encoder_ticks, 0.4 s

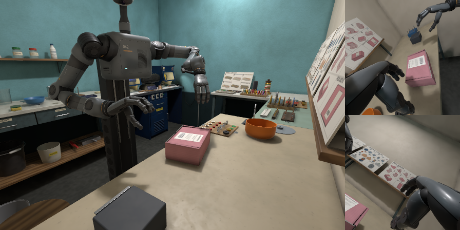R joints -36 27 -7 124 -9 9 30, 468 -272 1015, 80 22 -56, 55 13 83, 73, tips 16 2 124, 28 91 125, 6 91 125, -17 91 121. L joints 53 79 -71 134 54 -39 32, 489 104 1023, 4 -4 -100, -67 74 -5, 73, tips 16 -2 124, 28 -92 125, 6 -91 125, -17 -91 121. Torso joints 746. Base. Camera 902 -670 1204, -58 76 -30, 80 61 -1
1642,2357,1971,3464,1950,2154,2391,73,16,2,124,28,91,125,6,91,125,-17,91,121,2655,2949,1239,3573,2663,1606,2414,73,16,-2,124,28,-92,125,6,-91,125,-17,-91,121,746,0,0,2048

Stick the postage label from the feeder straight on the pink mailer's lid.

done
